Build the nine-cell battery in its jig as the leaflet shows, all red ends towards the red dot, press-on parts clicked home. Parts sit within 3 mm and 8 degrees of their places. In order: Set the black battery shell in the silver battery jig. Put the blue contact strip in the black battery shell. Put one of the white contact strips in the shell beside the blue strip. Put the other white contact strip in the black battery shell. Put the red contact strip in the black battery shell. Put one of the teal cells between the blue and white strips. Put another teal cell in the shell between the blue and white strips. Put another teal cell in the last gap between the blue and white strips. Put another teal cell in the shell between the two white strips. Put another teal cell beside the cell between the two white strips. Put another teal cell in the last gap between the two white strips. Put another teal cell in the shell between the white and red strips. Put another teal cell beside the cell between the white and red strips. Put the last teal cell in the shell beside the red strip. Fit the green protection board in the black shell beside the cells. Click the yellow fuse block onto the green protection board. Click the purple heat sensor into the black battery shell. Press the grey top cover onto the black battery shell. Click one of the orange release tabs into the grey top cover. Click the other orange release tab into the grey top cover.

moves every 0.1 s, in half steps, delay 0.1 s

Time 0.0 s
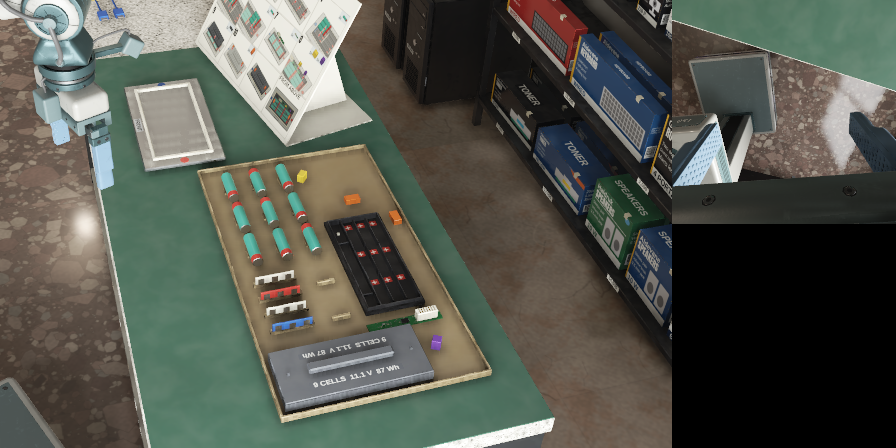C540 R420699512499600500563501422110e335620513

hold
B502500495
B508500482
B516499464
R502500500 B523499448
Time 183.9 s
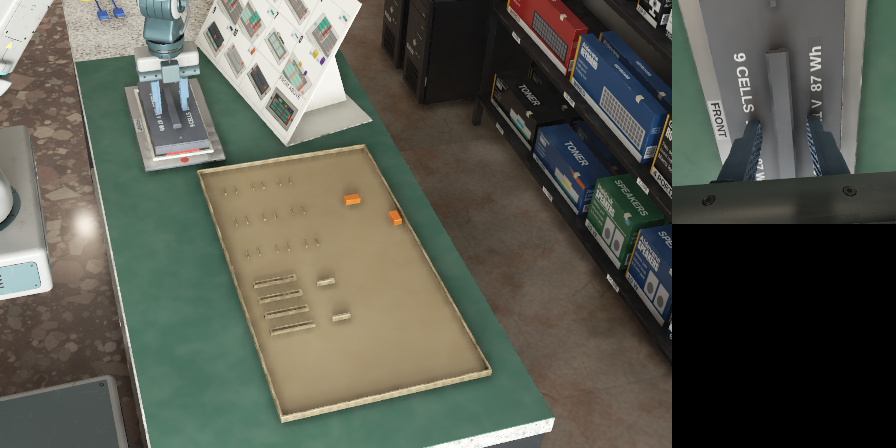C540 R429764640500600500596500529038e412639585

R522464486
R552470464
R582484448
R594494437
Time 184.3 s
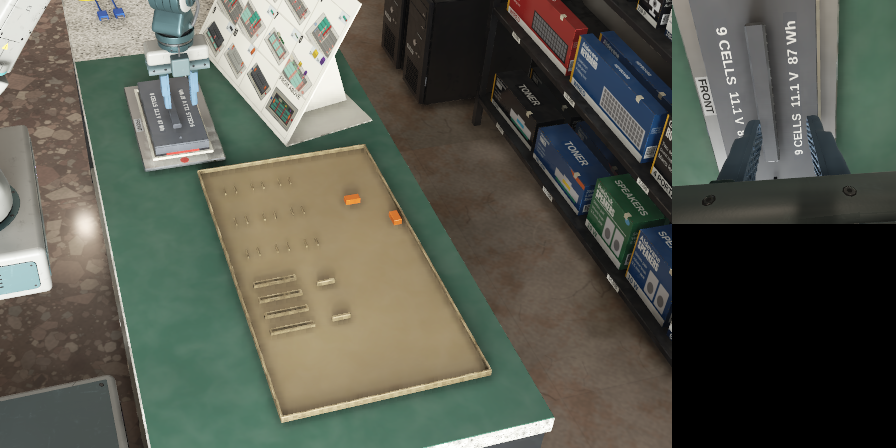C540 R439758633500600500596500529038e414637577

R594498437
R594498437
R596500437498502498500
R596500437
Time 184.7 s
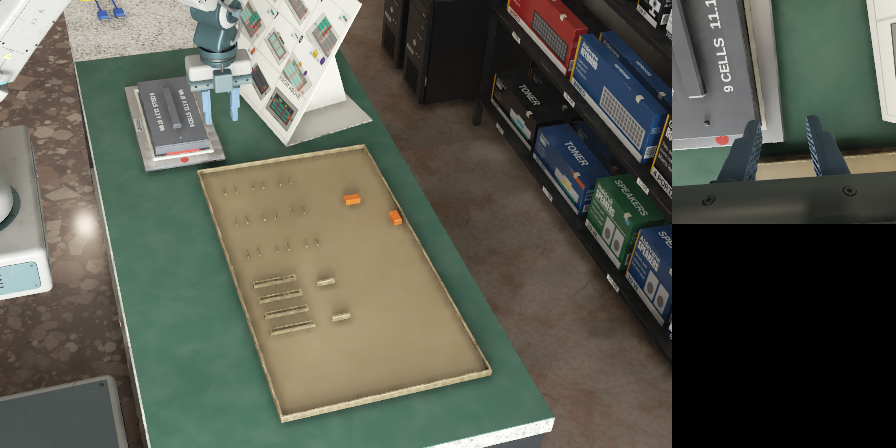C540 R457758622499600500596500529038e419638570

R594500439
R592500440
R594500437500502500500
R594500437
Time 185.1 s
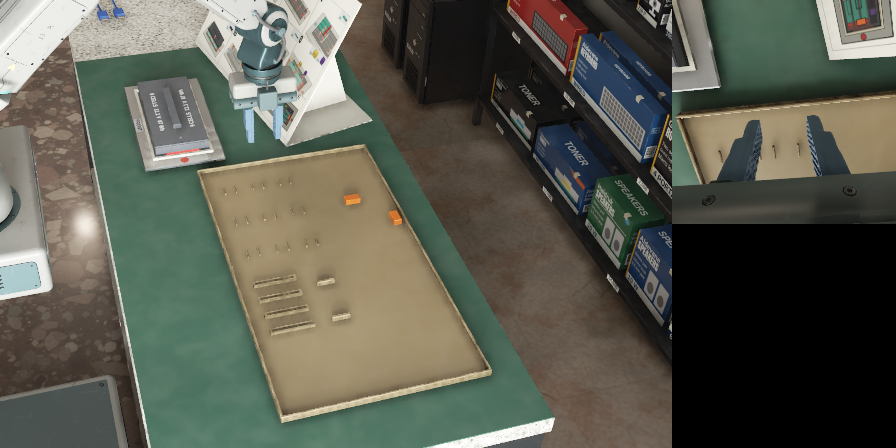C540 R477758609500600500596501528038e427643563

R594500437
R594504439
R594508439
R592514440
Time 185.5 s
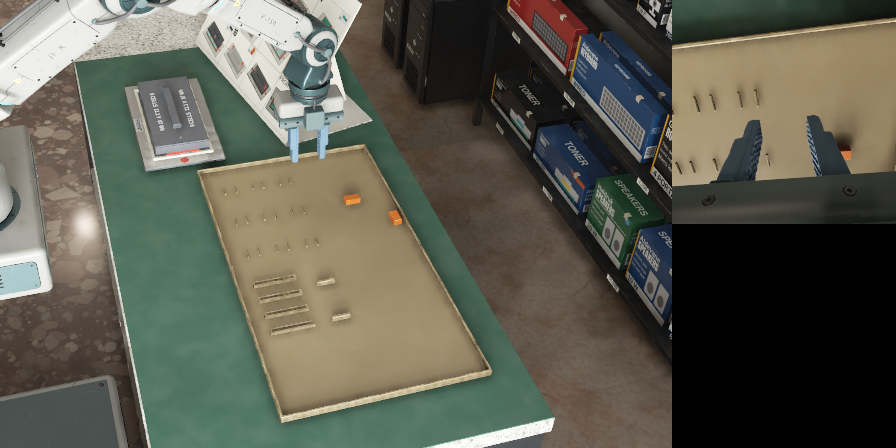C540 R497759596499600500596501528038e435651556

R583520443500502498500
R561524458
R538522474
R518512488
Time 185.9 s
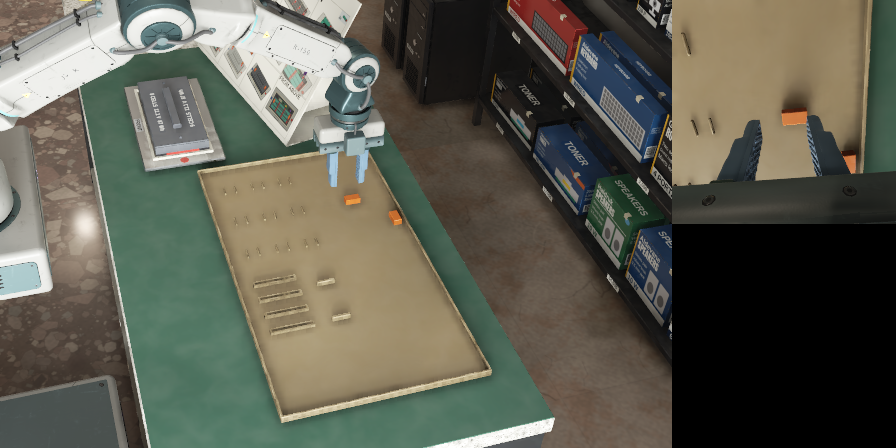C540 R512763585499600500596501527038e443661551

hold
hold
R500500502502514500488
R500502502502528500500
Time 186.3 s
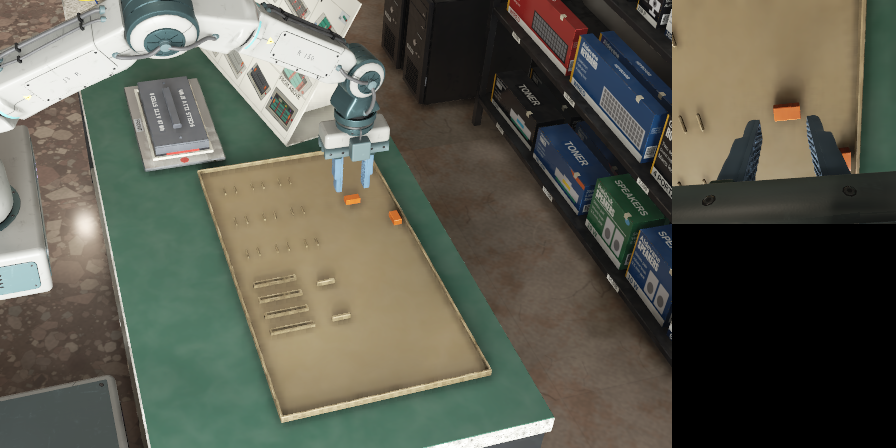C540 R514764585500600500597500526038e444663551

R500502502500544500500
R498502500500556500500
R500502502500562500500
R500504500500564500500
